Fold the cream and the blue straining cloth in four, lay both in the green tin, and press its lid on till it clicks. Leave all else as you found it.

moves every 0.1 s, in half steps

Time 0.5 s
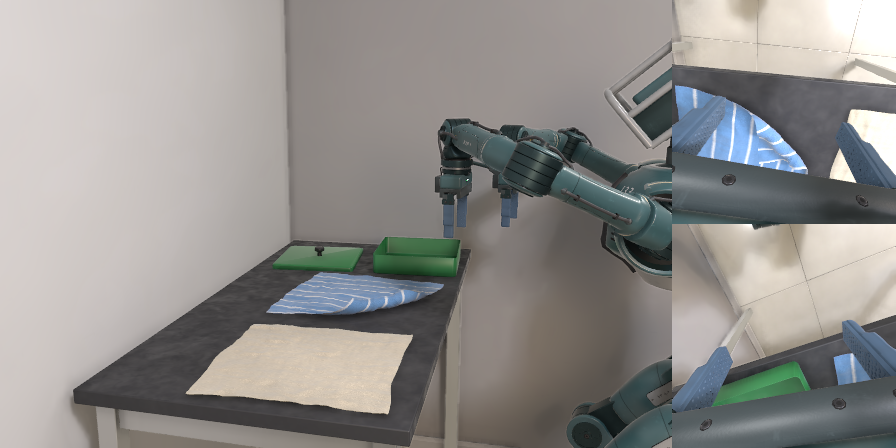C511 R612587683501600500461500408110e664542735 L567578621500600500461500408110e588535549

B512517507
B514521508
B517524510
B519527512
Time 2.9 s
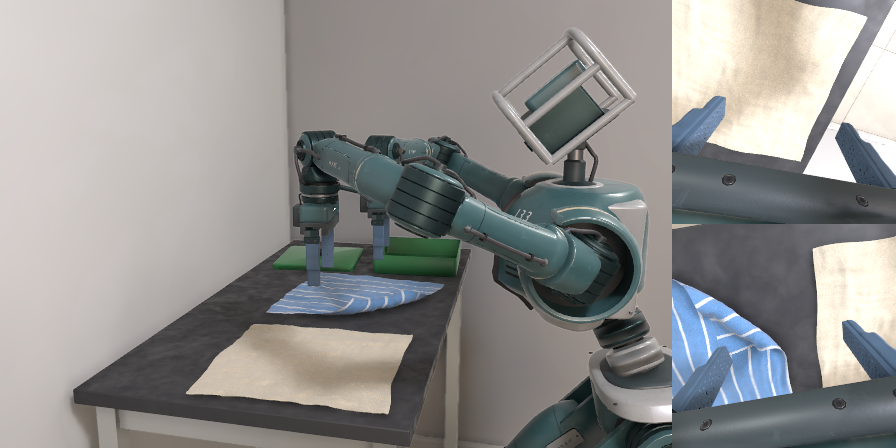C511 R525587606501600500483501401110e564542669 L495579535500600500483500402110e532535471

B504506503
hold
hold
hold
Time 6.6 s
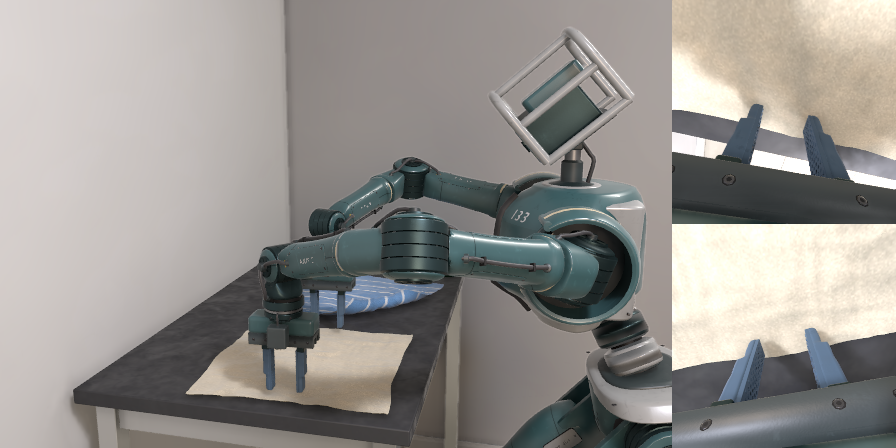C511 R497625594500600501402500521042e545552649 L480624519500600500598500478042e528549464

R500528500 L500528500
R500512500 L500514500
R500504500
hold
hold
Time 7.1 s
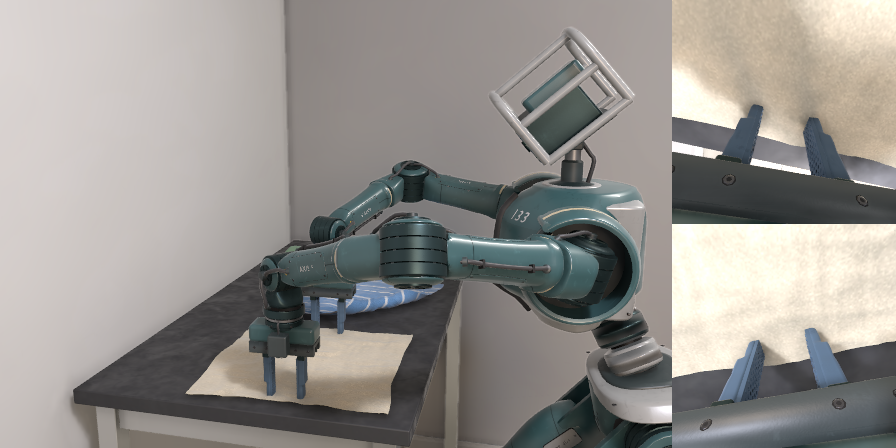C511 R497627594500600500402500521042e545554649 L480627519500600500598500479042e527551464

R500504500 L500506500
R500508500e499498497 L500510500
Re501494498
hold
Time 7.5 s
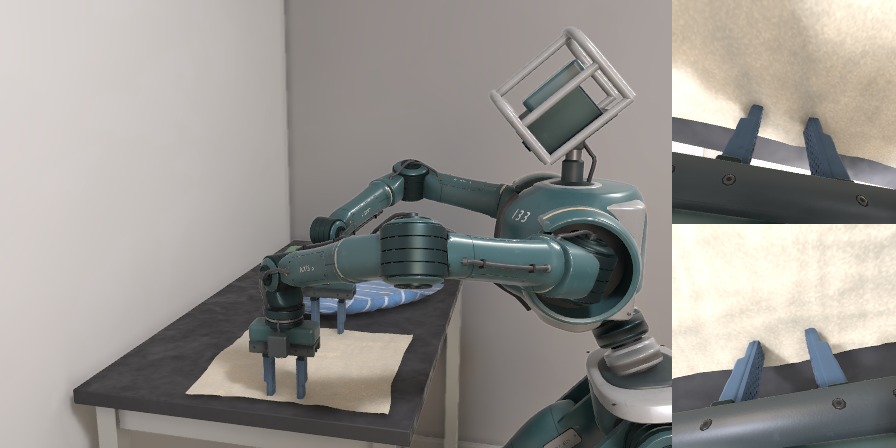C511 R497627594500600500402500521041e544553649 L480627519500600500598500479042e527551464

hold
hold
R500508500500500500490 L501510498500500500490
R500510500500500500490 L501512498500500500490
R498510499500500500490 L498512499500500500490
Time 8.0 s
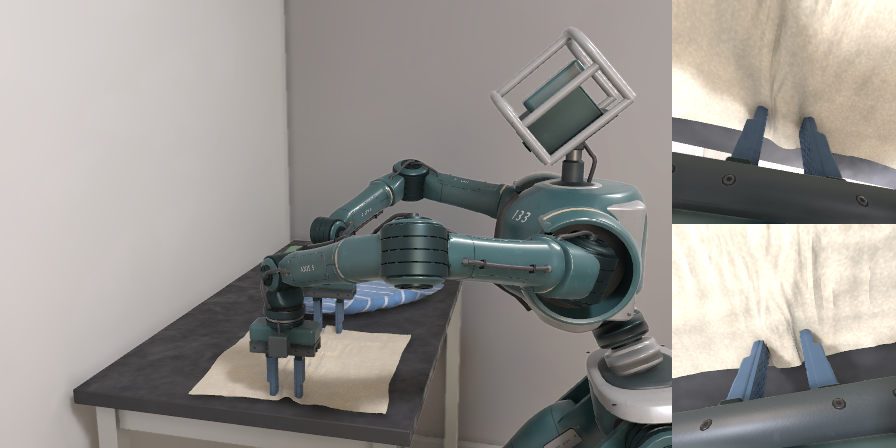C511 R497627594500600500402500521029e544553648 L480627519499600500598500479028e527551464

R497510501500500500490 L498512499501500498490
R497510501500500500490 L498512499501500498490
R499510502500500500490 L501512498500500500490
R499510502500500500490 L501512498500500500491
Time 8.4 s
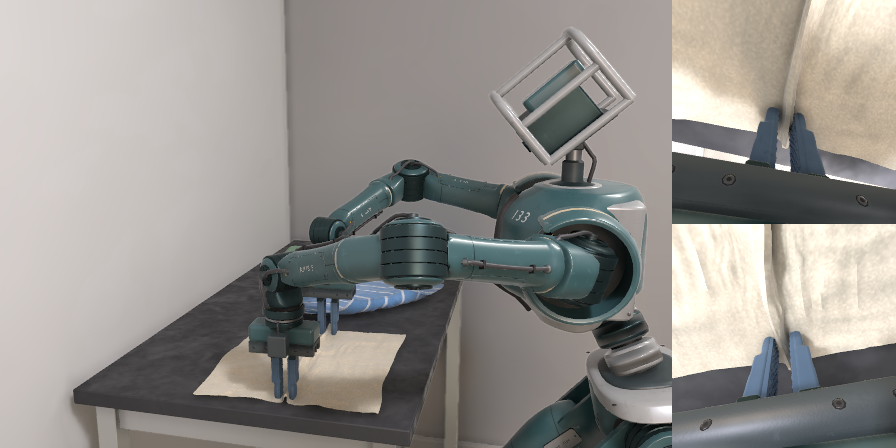C511 R497628594500600500402500521009e544553648 L480627519499600500598501479009e527551464

R500510500500500500494 L501512498500500500494
hold
R499508502500500500495 L499508497
R499494502 L498496499
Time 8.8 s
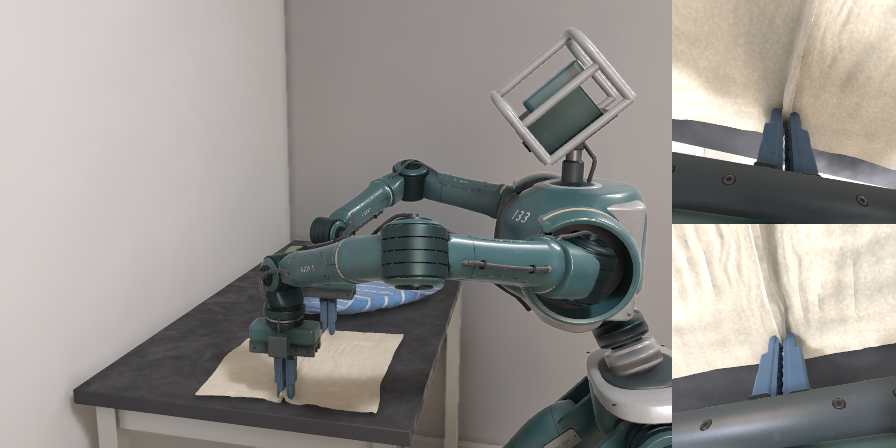C511 R497627594500600500402500521002e544553648 L480627519499600500598501479004e527551464

R499482502 L498482499
R498480499 L500480500500500500495
hold
hold
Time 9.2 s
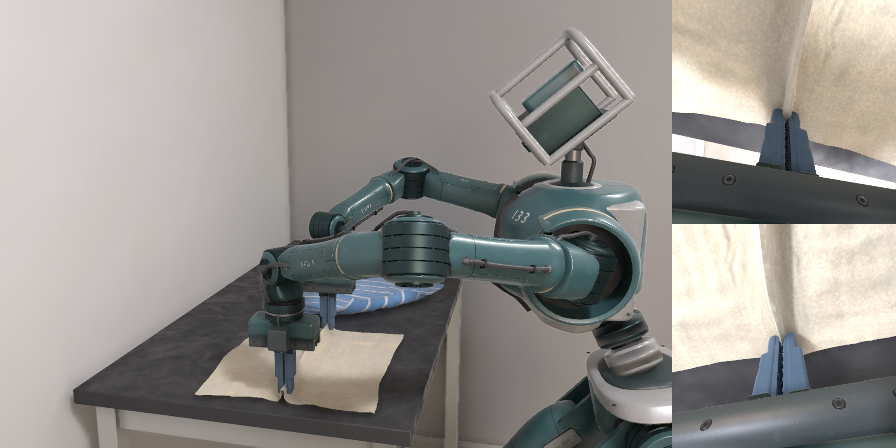C511 R496625594500600500402500521002e545552649 L480624519500600500598500479002e528550464

R500500500
hold
R500496500 L500496500
R500486500 L498484499
R497468501 L497466501
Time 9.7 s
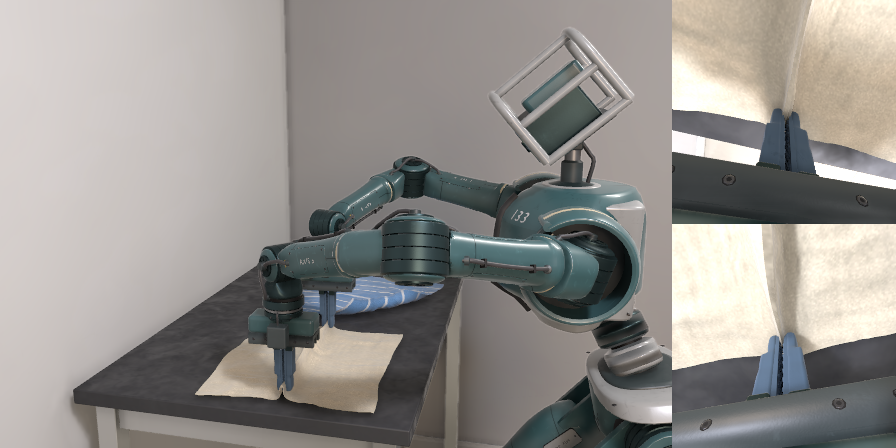C511 R497623594500600500402500521002e545551649 L480622519500600500598500479002e528550463

R496444501 L496444501e505472504
R492422499 L489424500e508462507
R488406498500502500500 L484406498
R485398499501502498500 L481396500501502498500
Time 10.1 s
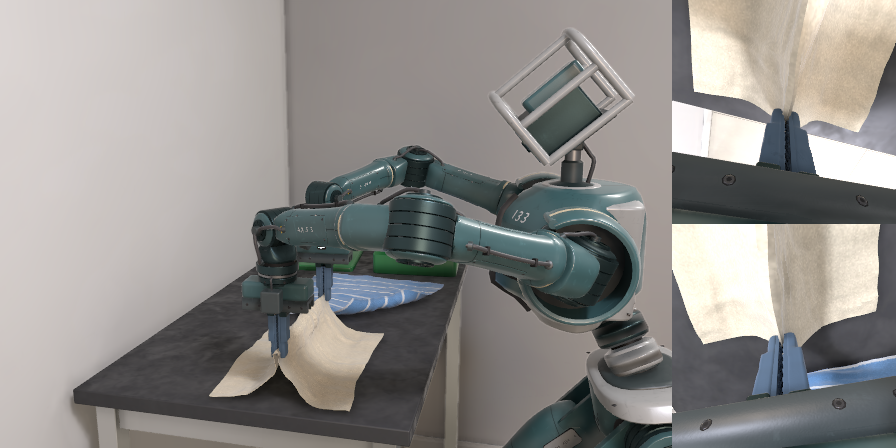C511 R494606594500600500402500522002e546545648 L478605519500600500598500479002e529543464

R481392500501502498500 L476392502500504500500
R481396500500502500500 L474396501
R482410498500502500500 L476410502498502499500
R487432500500502500500 L481432500e501472528
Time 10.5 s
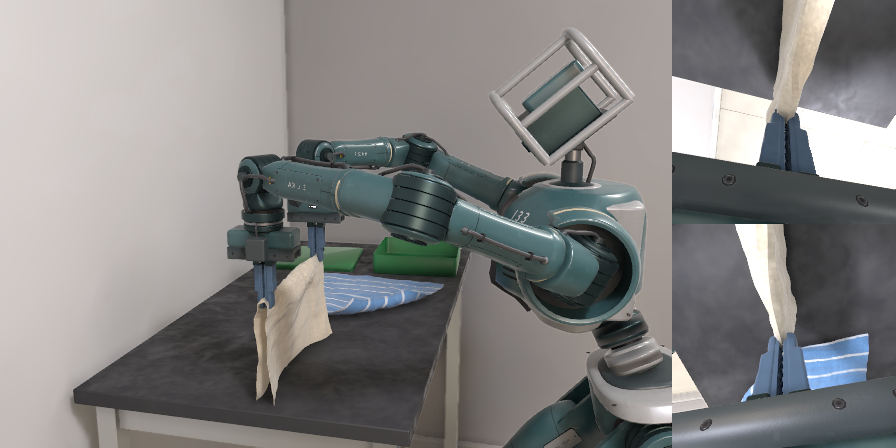C511 R491586594500600500403500523002e547537643 L473585519500600500597500477002e529537469

R494466500 L489466500500502500500
hold
hold
hold
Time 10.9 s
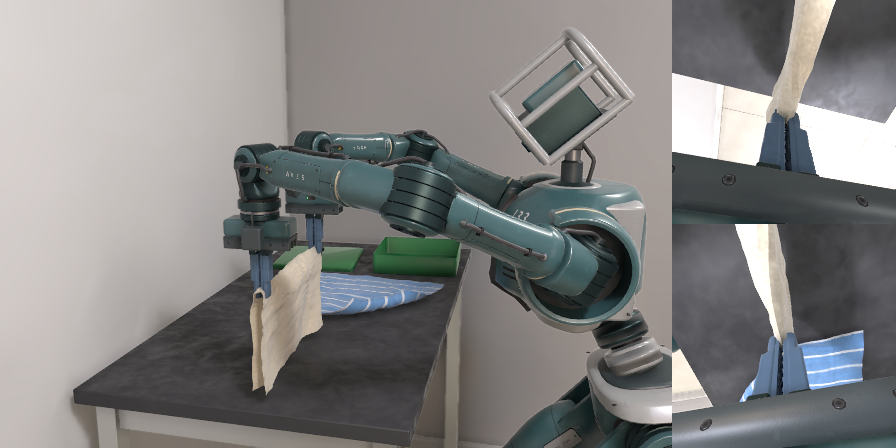C511 R490583594500600500403500524002e547536642 L472582519500600500597500476002e530535471

hold
hold
R499502502
hold
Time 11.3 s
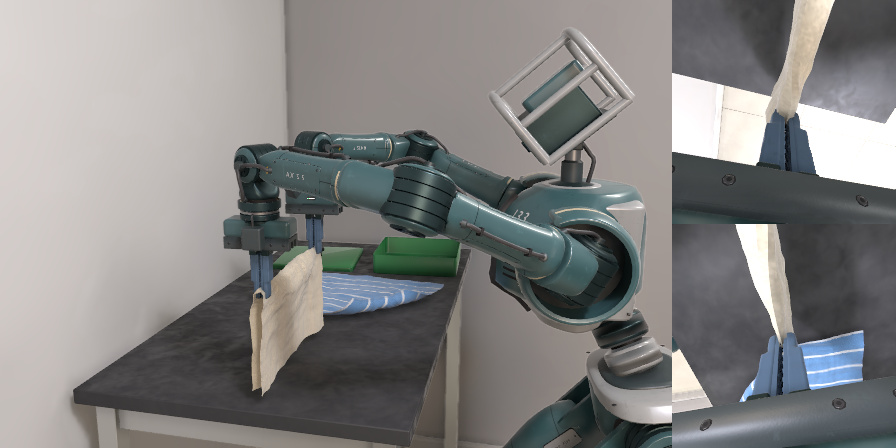C511 R490583594500600500403500524002e547536642 L472582519500600500597500476002e530535471

hold
hold
hold
hold
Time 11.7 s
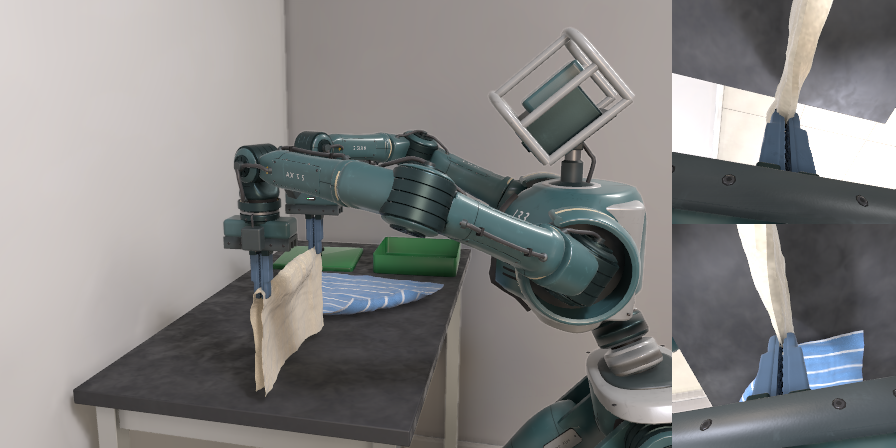C511 R490583594500600500403500524002e547536642 L472582519500600500597500476002e530535471

hold
hold
hold
hold
hold
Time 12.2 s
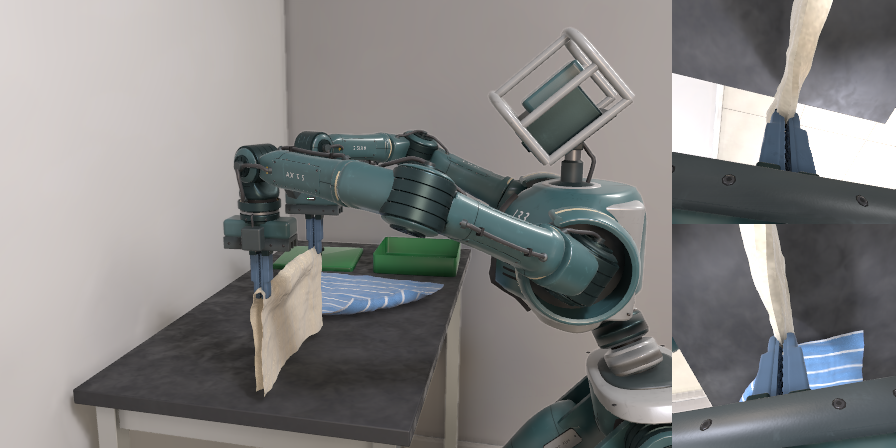C511 R490583594500600500403500524002e547536642 L472582519500600500597500476002e530535471

hold
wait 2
R510510497 L511508498
R524520493 L524520493
R544538488 L544538488
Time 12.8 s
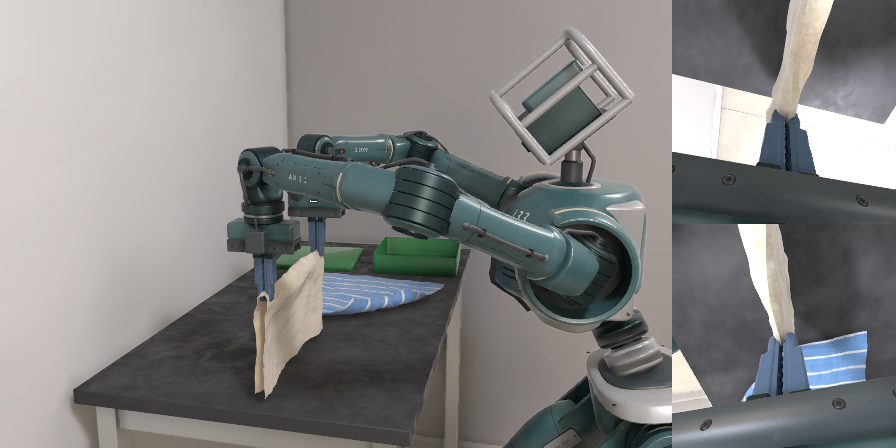C511 R492585593500600500403500524002e548536643 L474584519500600500597500476002e530535469

R562554486e514504533 L561554483
R576568482e515506535 L574568482
R581572480 L581574480
R584574479 L586576479
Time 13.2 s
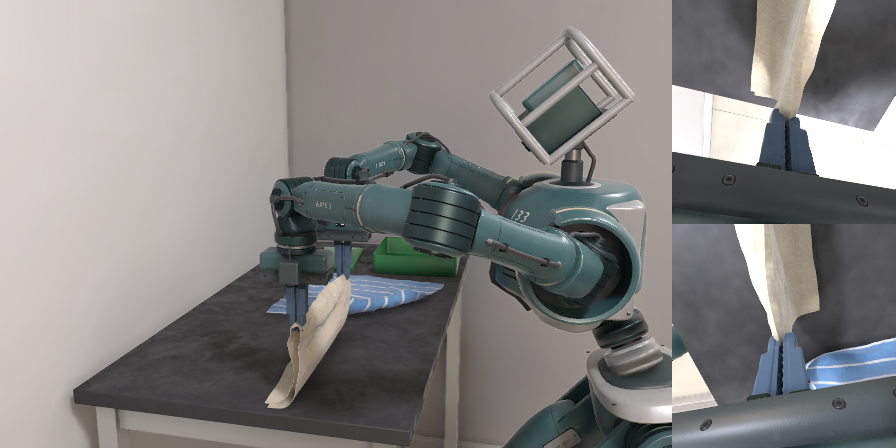C511 R507598590500600500403500524002e551538651 L488597515499600500597501476002e536540457

R586574479 L586576479
R586576479 L586576479e531528454
R583574481 L581572480e532524458
R577568480 L577566480
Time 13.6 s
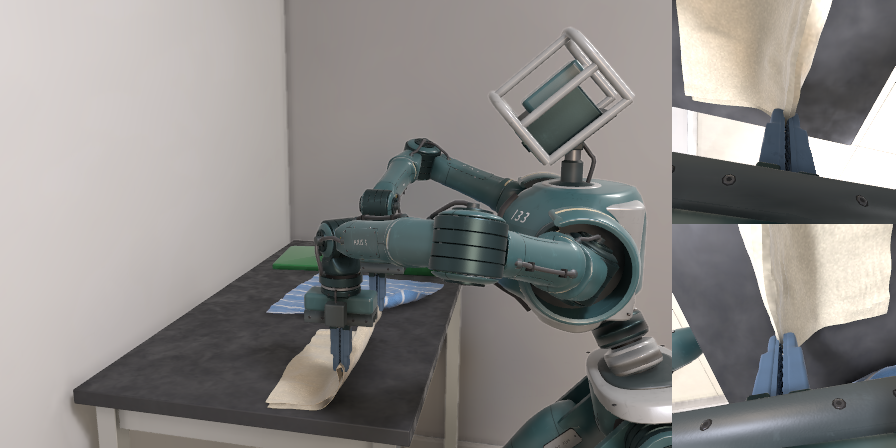C511 R524614586500600500403500524002e551542654 L506613511500600500597500476002e543546446

R568562482 L570562482
R554550485e490510492 L554552485
R539536491500500500522e493506491 L539538491500500500522
R523520495e496504494 L523520495
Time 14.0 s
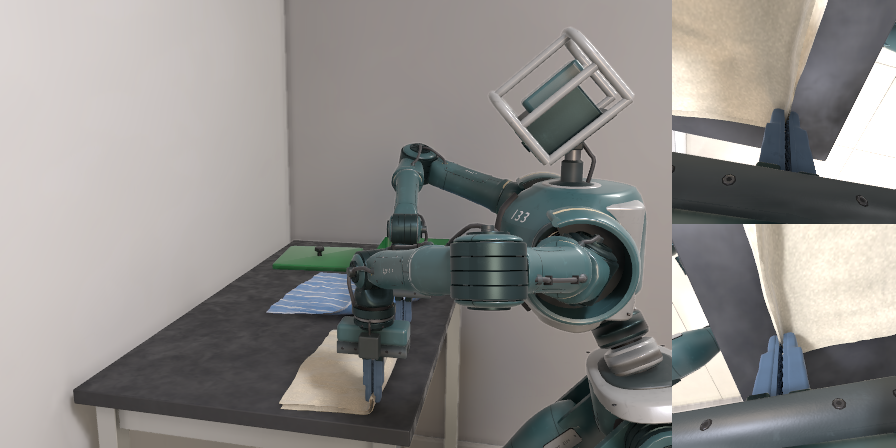C511 R536624583500600500403500524004e549544652 L518624508500600500597500476006e547551441

R511510498e497504497 L511508498
hold
R501498498 L503498499
R503488499 L503490499
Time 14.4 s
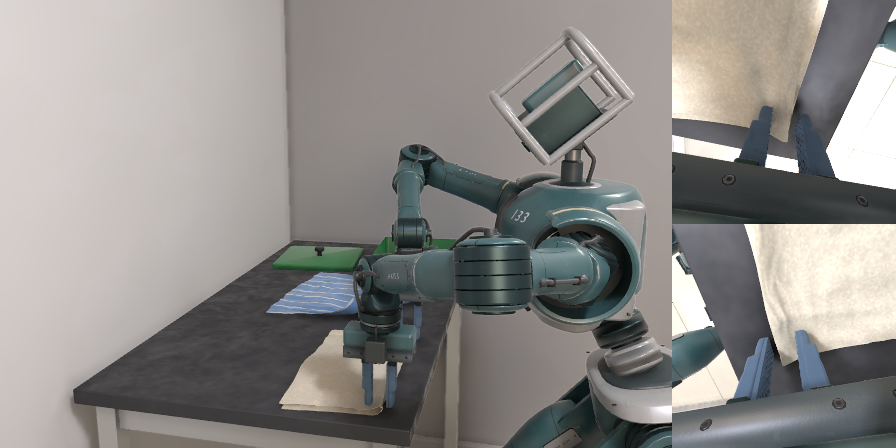C511 R538626582500600500403500524024e549545652 L519625508499600500597501476024e548551440

R503474499 L504476499
R497458497500506500500 L510458501500506500500
R485448495500514500500 L519446507500514500500
R457448489500530500500 L528448516500530500500
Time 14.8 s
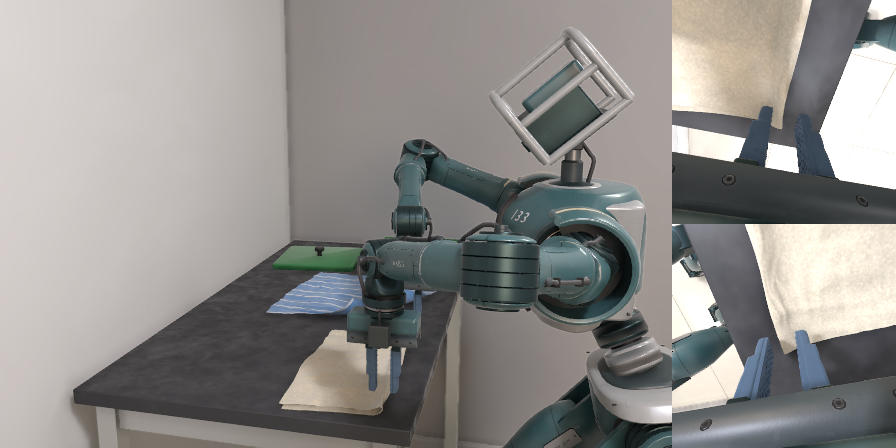C511 R537618582500600500404500528024e550541652 L521617508499600500596501472024e550550439

R432456482501544498500 L536454525500544500500
R412464478501556498500 L541464534501556498500e489474519
R403470474500562500540 L541472540501562498540e483470524
R405476469500564500540 L535476546500564500540
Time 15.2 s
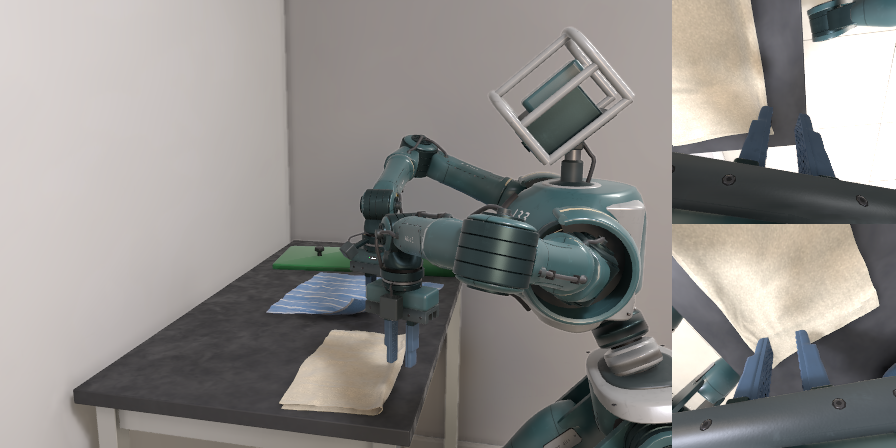C511 R520610577501600500421500561028e547539645 L529609514500600500579500439024e548545442

R411476462500566500538 L528476552500566500540
R422476457499566502500e480490431 L518474557500566500532
R429476456499566502500e483490428 L510474561500564500500
R438476453499564502500 L501474564501566498500
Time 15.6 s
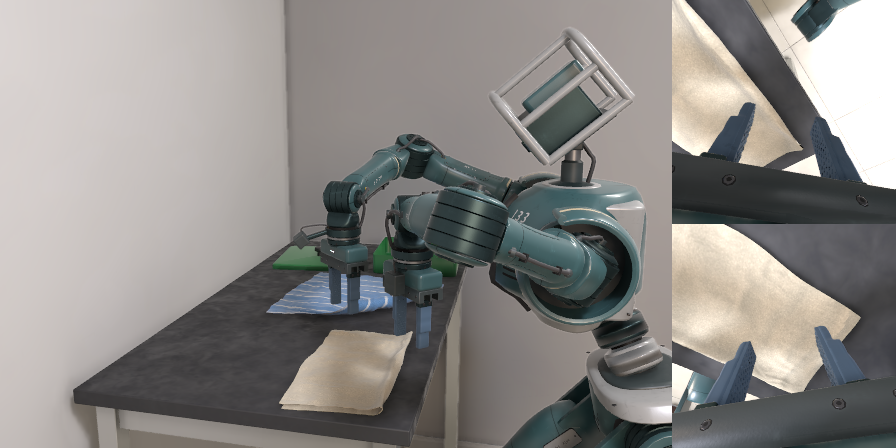C511 R503605569501600500458500591064e543537631 L534604526499600500542500409061e541539452

R452476451500564500500 L491476562501566498500
R463476449500564500500 L477476564500564500500e465482562
R470476451500562500500 L472476562500562500500e468486561
R477480458499556502500 L472478556500556500500e473492552
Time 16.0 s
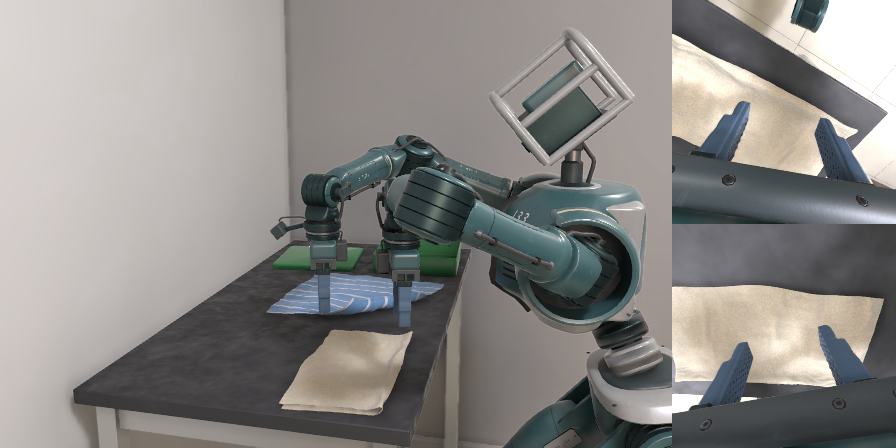C511 R495600559501600500503500600066e541537616 L530599539500600500497500400066e533535465

R482484466499544502500 L476484544502544501500e479498541
R490490480500526500500 L484492526502526501500
hold
hold
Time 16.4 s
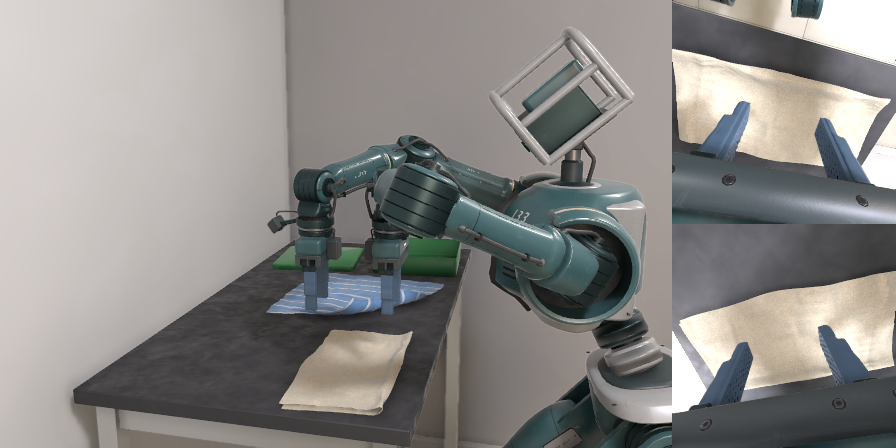C511 R492597554501600500524500597066e541537610 L527596545500600500475500403066e530535470

hold
R502514501 L501512498
R503530499 L501530498
R505558498 L500558500
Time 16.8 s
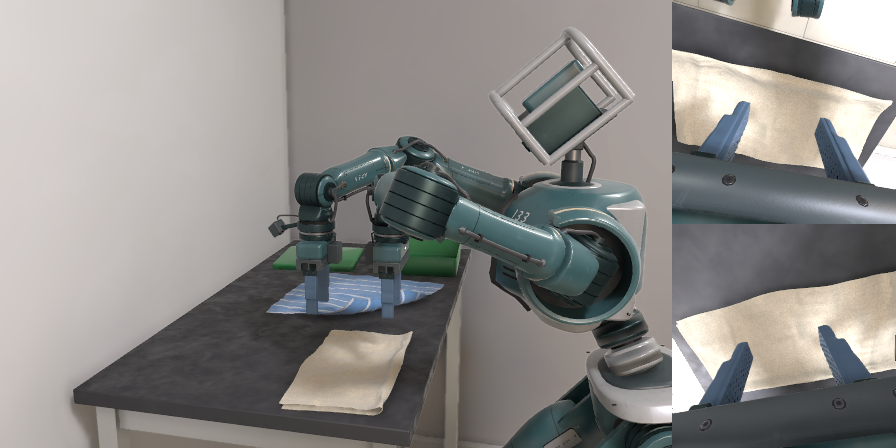C511 R492600554500600500524500597066e541538611 L527599545500600500476500403066e529536470

R506578496 L498580499
R506592496 L499592497
R508594496 L499592497e483536513
R507582498 L501580498
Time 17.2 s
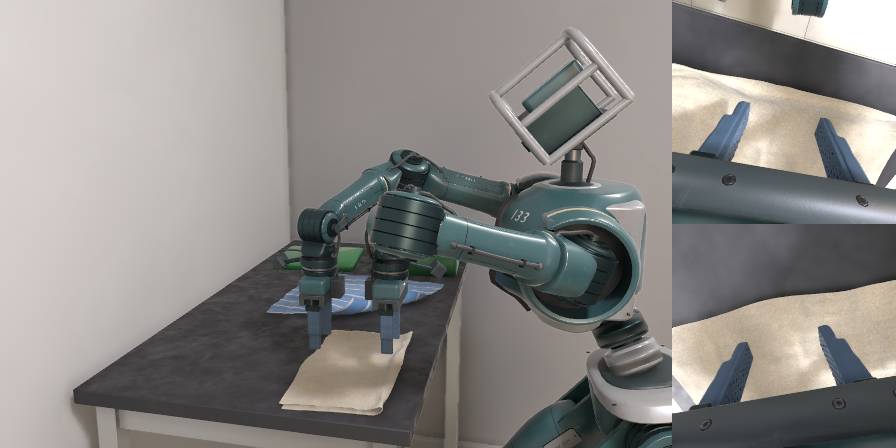C511 R494618553501600500524500597066e538545611 L526617545500600500476500403066e526544472

R504562499 L500564500
R501542498 L500544500
R501528498 L500528500
R500512500 L500512500
